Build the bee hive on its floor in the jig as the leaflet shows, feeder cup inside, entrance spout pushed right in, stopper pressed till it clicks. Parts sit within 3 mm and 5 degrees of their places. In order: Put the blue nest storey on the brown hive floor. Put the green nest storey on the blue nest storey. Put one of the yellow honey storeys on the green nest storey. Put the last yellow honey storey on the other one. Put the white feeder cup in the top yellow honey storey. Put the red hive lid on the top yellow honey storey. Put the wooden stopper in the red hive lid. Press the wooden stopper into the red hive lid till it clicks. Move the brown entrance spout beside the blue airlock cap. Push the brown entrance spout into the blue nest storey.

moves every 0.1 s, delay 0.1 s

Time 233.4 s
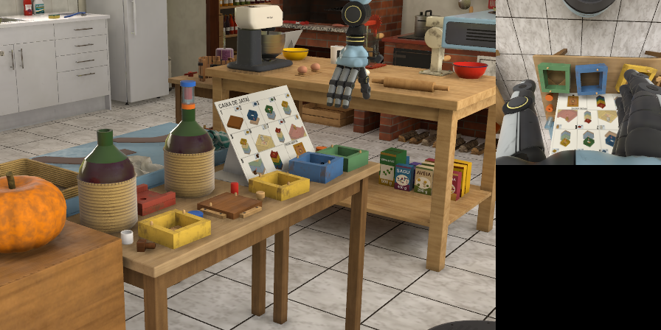C517 R587623856500600499437500422152t500408676i530590678m500590678r470590678e620445837

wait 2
R501500501
B500500502
hold
R501500501 B500500503
R501500502500501500500 B500500504
R502500502 B500500505
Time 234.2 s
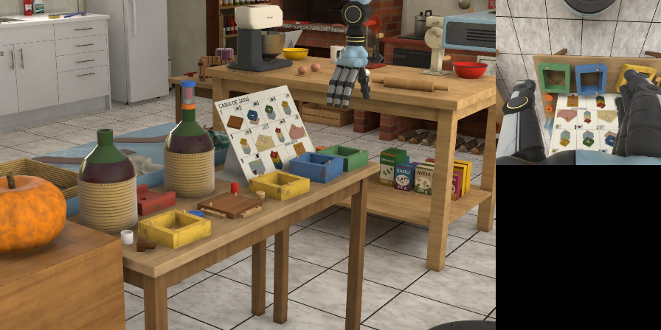C517 R587623856500600499437500422152t500408676i530590678m500590678r470590678e620445837

R502499502 B500500506
R503499503 B500500506
R504500503500501500500 B500500507
R505500504 B500500508
R505500505500502500500 B500500508
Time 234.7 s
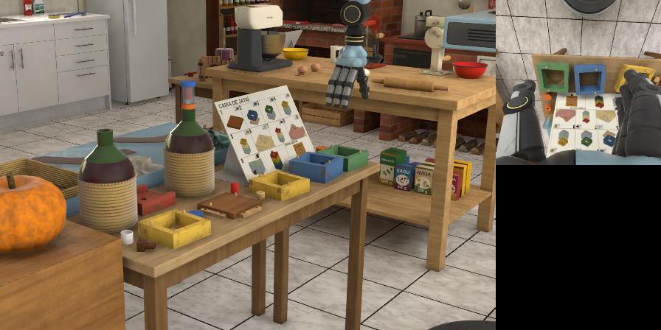C517 R586623855500600499438500422152t500408676i530590678m500590678r470590678e619445836

R506500506 B500500509
R506500506500502500500 B500500510
R506500506 B500500511
R507500507500502500500 B500500511
R508500508500502500500 B500500511
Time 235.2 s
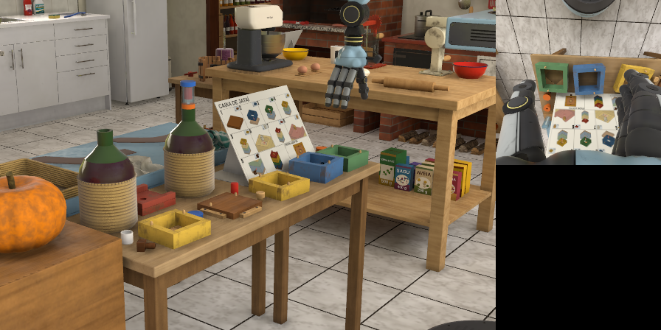C517 R585623854500600499438500421152t500408676i530590678m500590678r470590678e619445836

R509500509500502500500 B500500512
R509500509500502500500 B500500513
R508500508500502500500 B500500514
R509500509500503500500 B500500514
R510500510500503500500 B500500515
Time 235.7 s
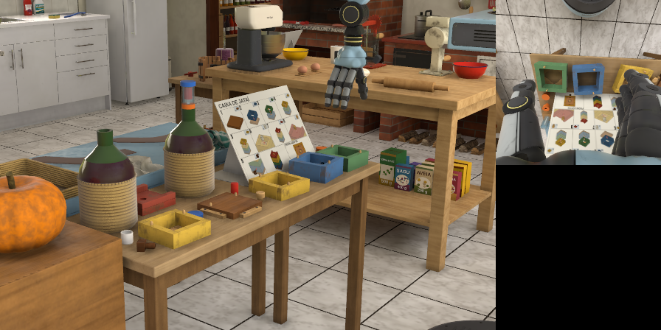C517 R585623854500600499439499421152t500408676i530590678m500590678r470590678e619445835

R511499511500503500500 B500500516
R511499511500503500500 B500500517
R511500511501503500500 B500500517
R512500512501503500500 B500500517
R512500513500503500500 B500500518
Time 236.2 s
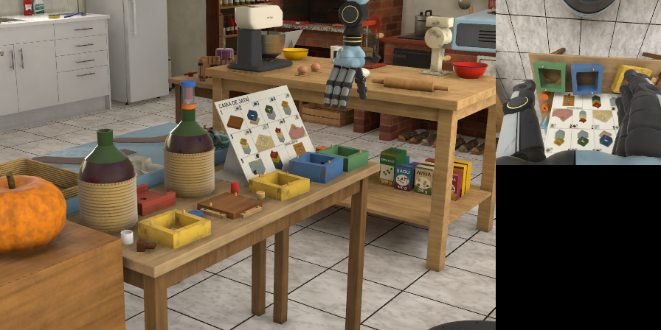C517 R584623853500600500439500421152t500408676i530590678m500590678r470590678e617445834

R513500513500503500500 B500500519
R513500513500504500500 B500500519
R513500513500504500500 B500500519
R514500514500504500500 B500500520
R515500515500504500500 B500500521
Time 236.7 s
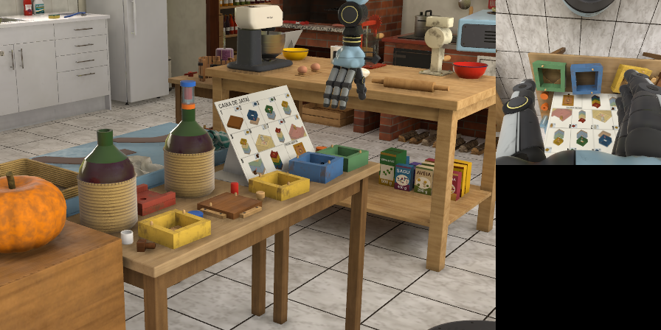C517 R583623852500600499439500420152t500408676i530590678m500590678r470590678e617445833

R514500515500504500500 B500500521
R514500515500504499500 B500500521
R515500516500504499500 B500500522
R516500516500504500500 B500500523
R516500516500504500500 B500500523
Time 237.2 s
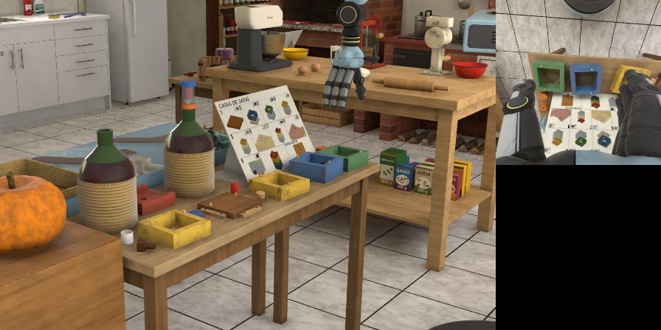C517 R583623852501600499440500420152t500408676i530590678m500590678r470590678e617445832

R517500516500504500500 B500500523
R517500517500504500500 B500500524
R517500517500505500500 B500500524
R517499518500505500500 B500500524
R517499518500505500500 B500500524
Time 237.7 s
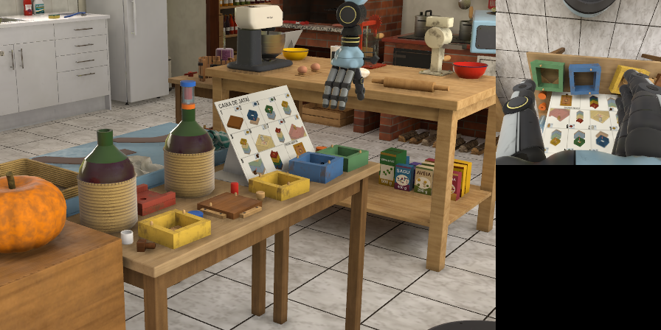C517 R582623851500600499440500420152t500408676i530590678m500590678r470590678e617445831

R517500518500504500500 B500500525
R518500518500504500500 B500500525
R518500519500505500500 B500500526
R518500519501505500500 B500500526
R518500519501505500500 B500500526
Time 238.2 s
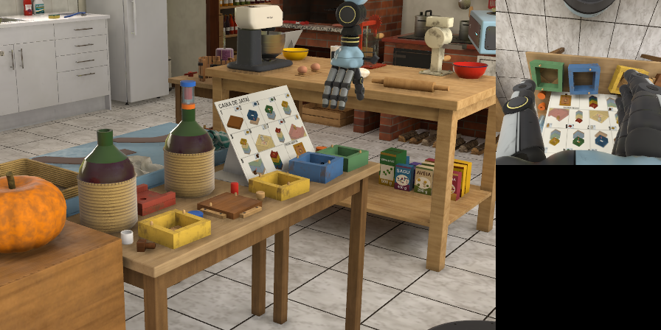C517 R582623851500600499441499419152t500408676i530590678m500590678r470590678e616445830

R518500519500505500500 B500500526
R519500520500505500500 B500500526
R519500521500505500500 B500500526
R519500520500505500500 B500500526
R519500519500505500500 B500500527
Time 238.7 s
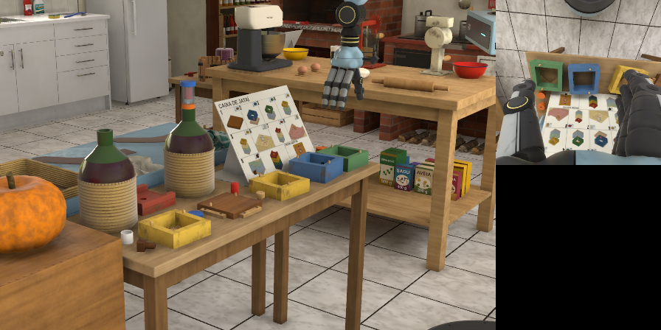C517 R582623851500600499441499419152t500408676i530590678m500590678r470590678e617446830

R519500519500505500500 B500500527
R519499520500505500500 B500500527
R519500521500506499500 B500500527
R520500520500506499500 B500500527
R519500520500505500500 B500500527
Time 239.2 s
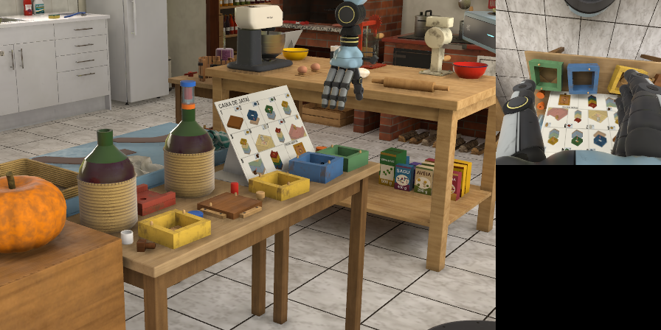C517 R581623850501600499441500419152t500408676i530590678m500590678r470590678e616446828

R520499520500505500500 B500500526
R520500521500505500500 B500500526
R519500521501505500500 B500500527
R518500520501505500500 B500500527
R518499519500505500500 B500500527
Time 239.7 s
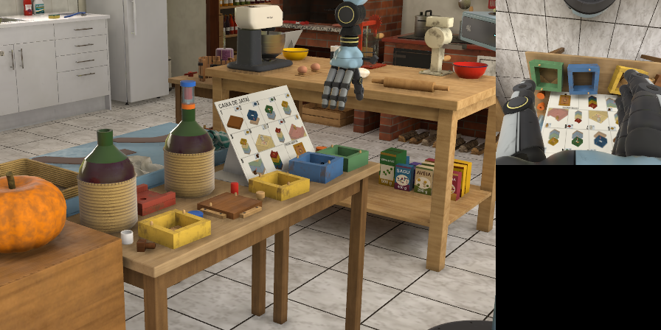C517 R581623850500600499442500419152t500408676i530590678m500590678r470590678e616446827

R520500520500506500500 B500500526
R519500521500506500500 B500500526
R519500520500505500500 B500500526
R519500520500505500500e512500509 B500500526
R519500519500505500500e511500509 B500500526
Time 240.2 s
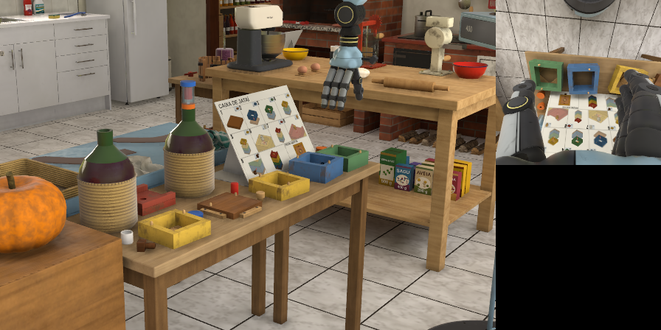C517 R581623850500600499441500419152t500408676i530590678m500590678r470590678e617446826

R518500519500505500500 B500500525
R519500520500505500500 B500500525
R519500520500505500500 B500500525
R518499519500505500500 B500500525
R517499518500505500500 B500500524
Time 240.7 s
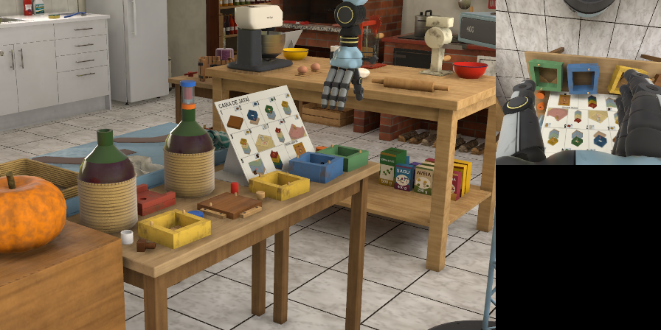C517 R581623850500600499441499419152t500408676i530590678m500590678r470590678e617447825

R518500519501505500500 B500500523
R518500519501505500500 B500500523
R517500518500504500500 B500500523
R516500517500504500500 B500500523
R517500518500504500500 B500500523
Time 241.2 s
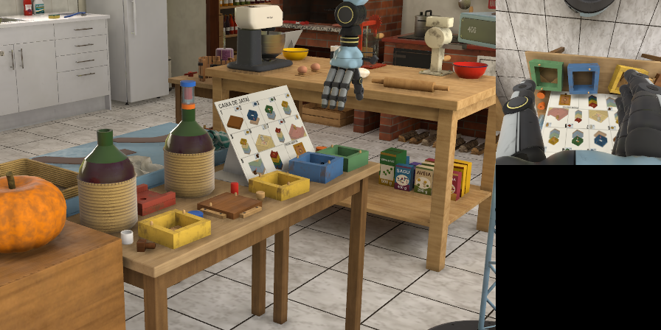C517 R581623850500600499441499419152t500408676i530590678m500590678r470590678e617447824

R516499518500505500500 B500500522
R516499517500505500500 B500500521
R517500517500505499500 B500500521
R516500516500504499500 B500500521
R515500516500504500500 B500500520
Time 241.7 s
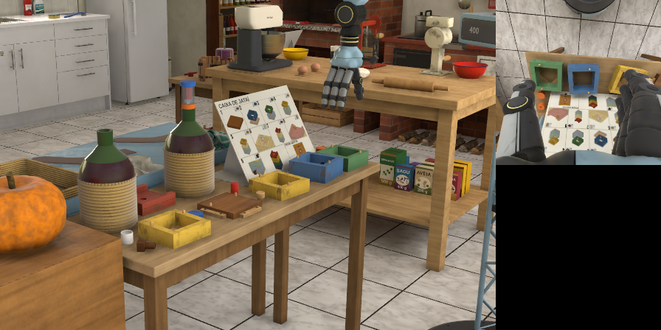C517 R582623850501600499441500419152t500408676i530590678m500590678r470590678e618448823

R515500515500504500500 B500500519
R515500516500504500500 B500500519
R514500515500504500500 B500500519
R513500514500504500500 B500500518
R513500514501503500500 B500500517
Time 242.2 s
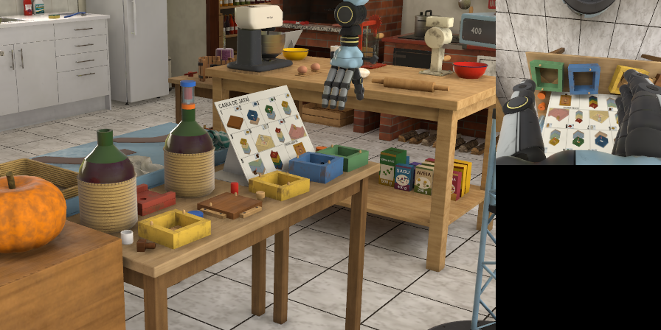C517 R582623851501600499441499420152t500408676i530590678m500590678r470590678e618448823

R513500514501503500500 B500500516
R513499513500503500500 B500500516
R512499512500503500500 B500500516
R512500512500503500500 B500500515
R511500512500504500500 B500500514
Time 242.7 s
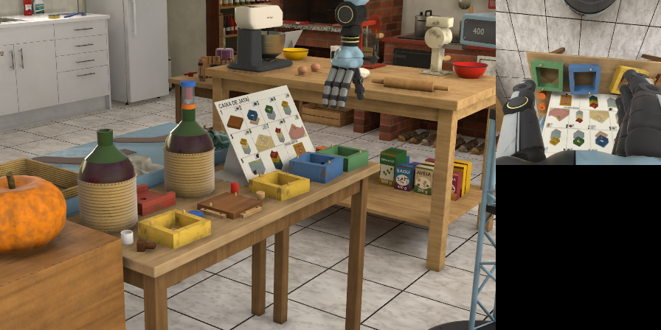C517 R582623851500600499441500419152t500408676i530590678m500590678r470590678e619448822

R511500512500503500500 B500500513
R511500511500503500500 B500500513
R510500510500503500500 B500500512
R509500509 B500500512
R509500509500502500500 B500500511
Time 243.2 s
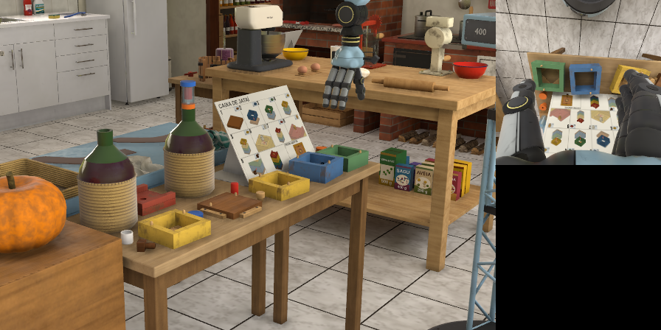C517 R583623852500600499440500420152t500408676i530590678m500590678r470590678e620448822

R509500508500502500500 B500500510
R508500508500503500500 B500500509
R508500508 B500500509
R507500507500502500500 B500500508
R507499506500502500500 B500500507
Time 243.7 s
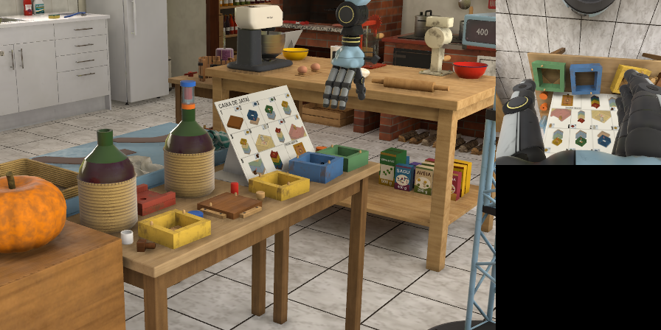C517 R583623852500600499440499420152t500408676i530590678m500590678r470590678e620449822

R506499506 B500500507
R505500506500501500500 B500500506
R505500505500501500500 B500500505
R505500505500502500500 B500500504
R504500504 B500500504
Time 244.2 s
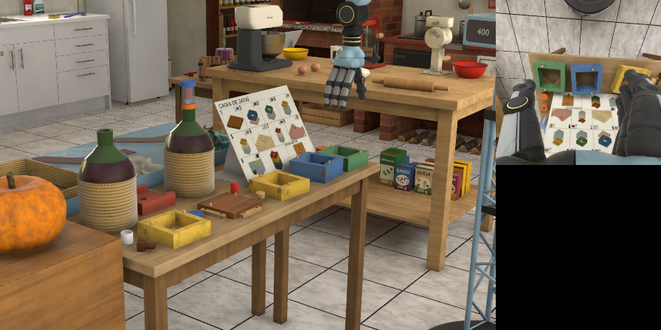C517 R584623853500600499440499420152t500408676i530590678m500590678r470590678e621449822

R503500503
R502500502 B500500502
R503500502500501500500
R504500504
R508499508500502500500
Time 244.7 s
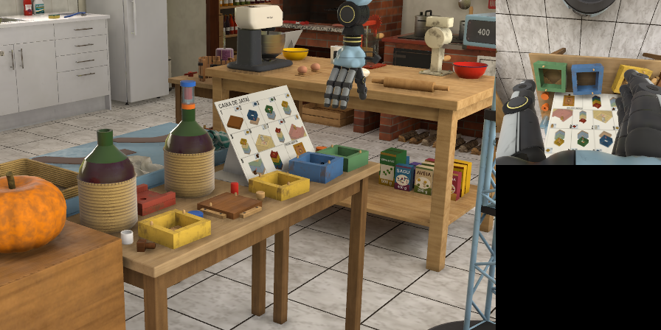C517 R585623853500600499439499421152t500408676i530590678m500590678r470590678e622449823

R510499510500502500500 B501500500
B502500499
R503500502 B503500498
R502500501 B504500498
R503500502 B505500498
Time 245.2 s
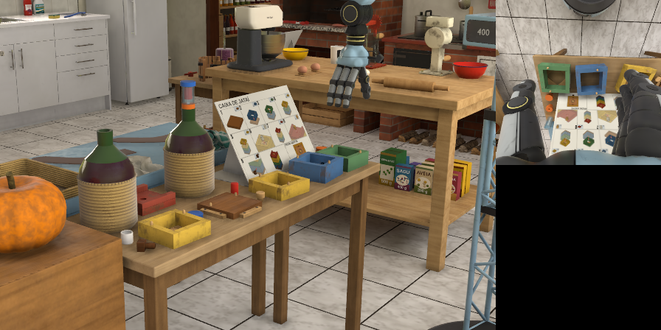C517 R587623856500600499437499422152t500408676i530590678m500590678r470590678e623449824

R503500502 B505500497
R503500502 B506500496
R504500503 B507500496
R504500503 B508500496
R503500502500499500500 B508500496
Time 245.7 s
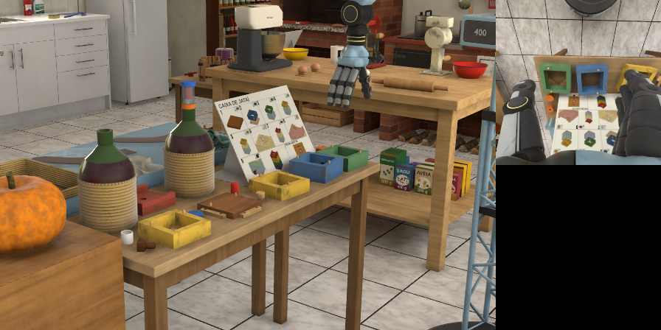C517 R588623857500600499436499423152t500408676i530590678m500590678r470590678e623449824

R504500502 B509500496
R504500503500499500500 B510500495
R505499503501499500500 B511500494
R505499503 B511500494
R505500503500499500500 B511500494
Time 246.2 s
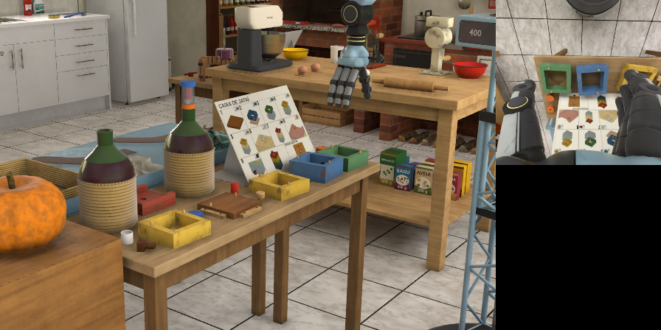C517 R588623857500600500436500423152t500408676i530590678m500590678r470590678e622449822

R506500503 B512500494
R506500504500498500500 B513500494
R506500504 B514500493
R506500504 B514500493
R507500504500499500500 B515500492
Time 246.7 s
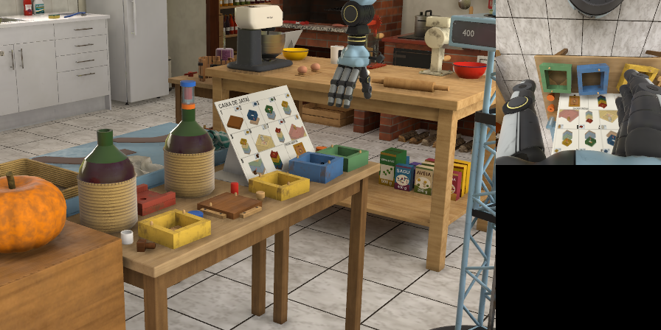C517 R588623857500600500436500423152t500408676i530590678m500590678r470590678e621449822

R506500504 B515500492
R506500504500498500500 B516500492
R506499504 B516500492
R507499504500498500500 B517500492
R507500504 B517500491
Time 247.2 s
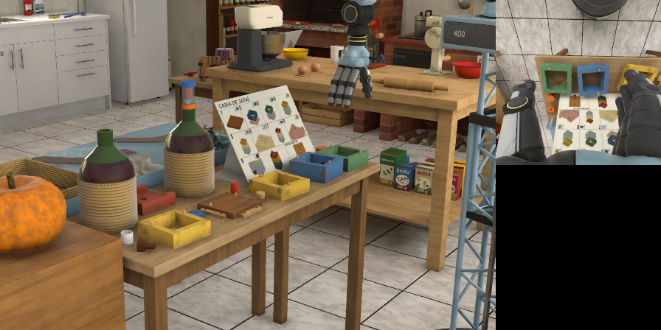C517 R588623857500600499436500423152t500408676i530590678m500590678r470590678e620449820

R507500504500498500500 B517500491
R507500505 B517500491
R507500505500498500500 B518500491
R506500504 B518500491
R506500504500498500500 B518500491
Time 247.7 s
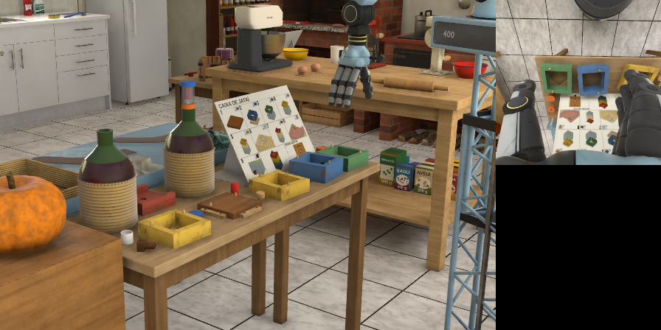C517 R588623857500600499436499423152t500408676i530590678m500590678r470590678e618449818

R507500505 B518500491
R508500505500498500500 B518500490
R507499505 B518500490
R507499504500498499500 B519500491
R508500504500498500500 B519500491
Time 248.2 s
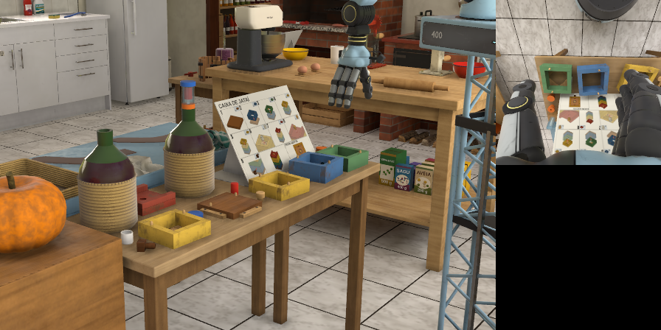C517 R588623857500600499436499423152t500408676i530590678m500590678r470590678e617450816

R507500504500498500500 B518500491
R508500505 B518500491
R507500504500498500500 B518500491
R506500503 B518500490
R506499504500498500500 B518500491
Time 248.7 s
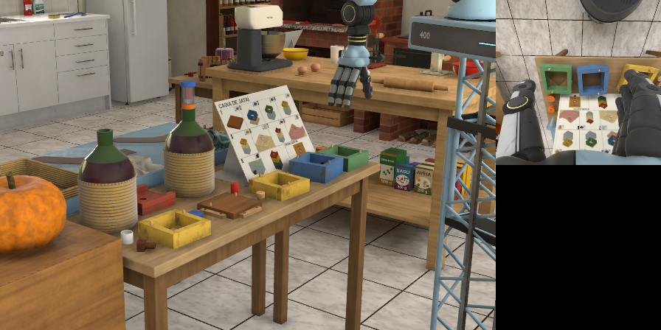C517 R588623856500600499436499423152t500408676i530590678m500590678r470590678e615450814

R507499505500498500500 B518500491
R506500504500498500500 B517500491
R505500504 B517500491
R506500504500498500500 B516500492
R506500504 B516500492
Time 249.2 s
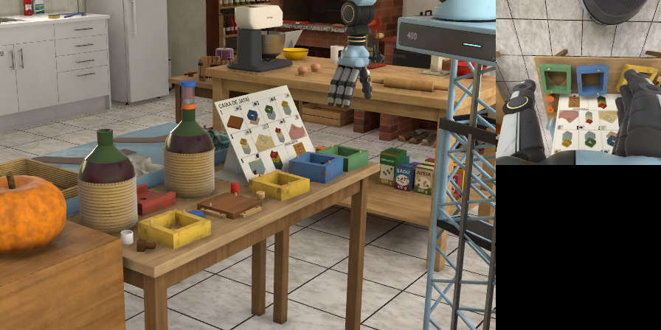C517 R588623856500600499436499423152t500408676i530590678m500590678r470590678e614451812

R505500504501498500500 B516500492
R505499503 B515500492
R505499503500498500500 B515500493
R506500503 B514500493
R505500503500499500500 B514500493
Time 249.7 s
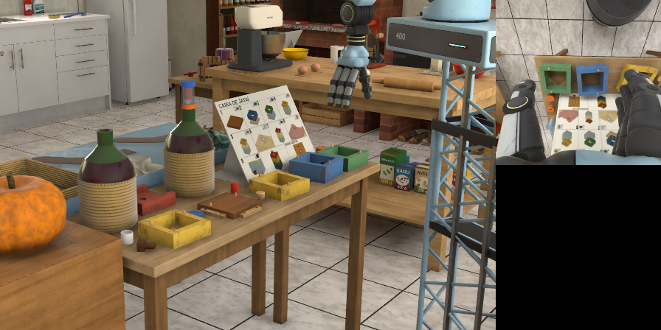C517 R587623856500600499437500423152t500408676i530590678m500590678r470590678e612451809

R504500503500499500500 B513500493
R504500503500498500500 B513500494
R504500502 B512500494
R503500502500499500500 B511500495
R503500502500499500500 B510500495
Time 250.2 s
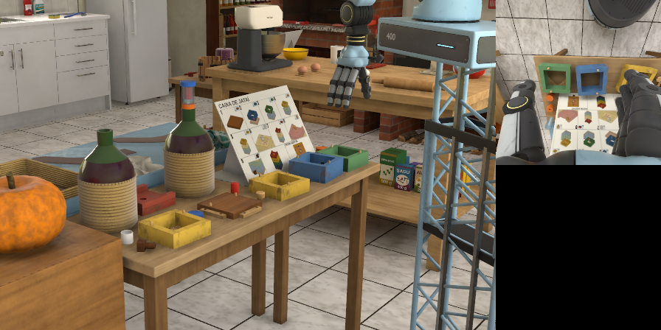C517 R587623856500600499437500423152t500408676i530590678m500590678r470590678e610451808

R503500502500499500500 B510500495
R503500502500499500500 B509500495
R502500501 B508500496
R502500501500499500500e497500499 B508500496
B507500497
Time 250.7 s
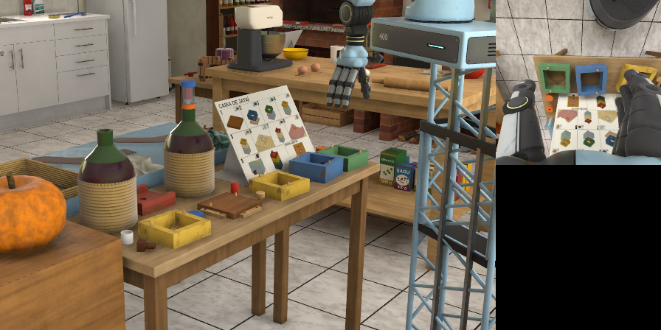C517 R586623855500600499437499423152t500408676i530590678m500590678r470590678e608452806

R500499501500499500500 B506500497
R501499501 B505500498
R502500502500499500500 B505500498
B504500498
hold
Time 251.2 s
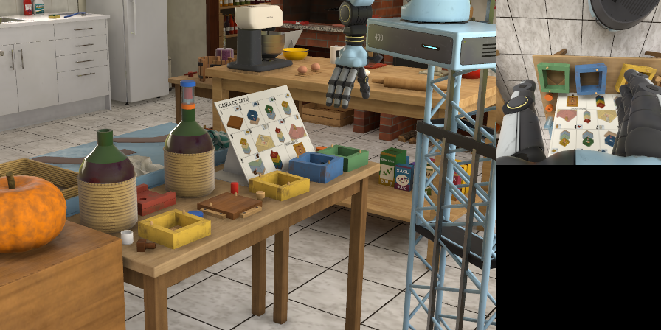C517 R586623855500600499437499422152t500408676i530590678m500590678r470590678e607452805

B502500499
hold
R499500499
hold
hold
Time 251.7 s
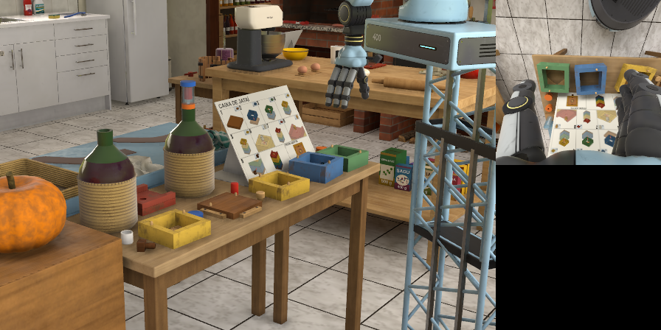C517 R585623855500600499437499422152t500408676i530590678m500590678r470590678e606452805

hold
R500504500e500504500
R500511500e500511500
R500518499e500518500
R500520499e500520499
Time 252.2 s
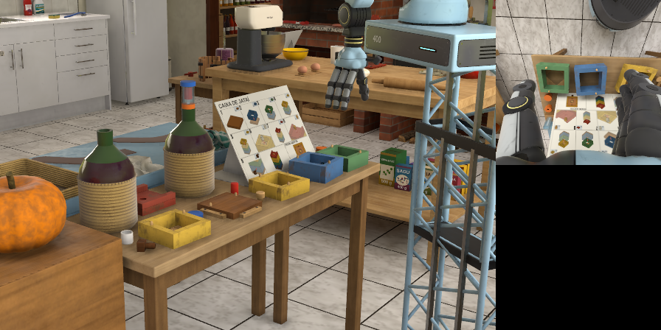C517 R585626855500600499437499422152t500408676i530590678m500590678r470590678e606456805

R500516500e500517499
R500508500
hold
hold
R494507500500499500500t500503500i500497500m500497500r500497500e490505503
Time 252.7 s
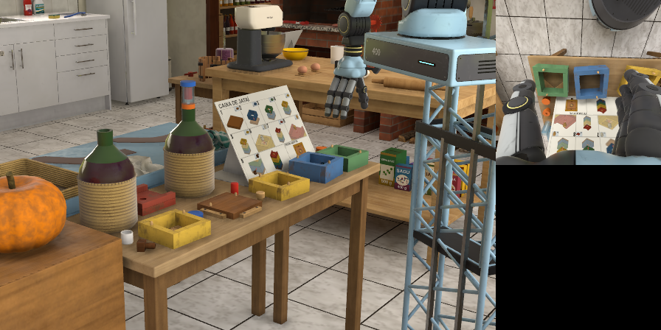C517 R585632855500600499437499422152t500408676i530590678m500590678r470590678e606461805

R487515500500498500500t500506502i500497501m500497501r500497501e480511506
R478524500500497500500t500501500i500499500m500499500r500499500e469518508
R473530501500497500500t500503501i500499500m500499500r500499500e466523510
R469535501501497500500t500511504i500494502m500494502r500494502e468529512
R468537501501496500500t500500499i500501500m500501500r500501500e471532512
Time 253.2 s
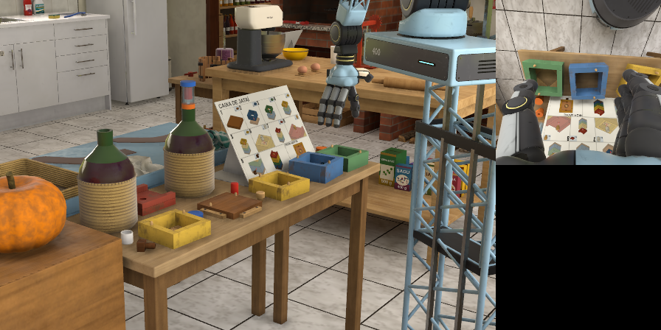C517 R577641855500600499440499420152t500411677i530588679m500588679r470588679e596468808

R466538500501496500500t500496498i500502499m500502499r500502499
R467536500501496500500t500494497
R471531500501496500500i500501499m500501499r500501499
R478525501501497500500
R486516501
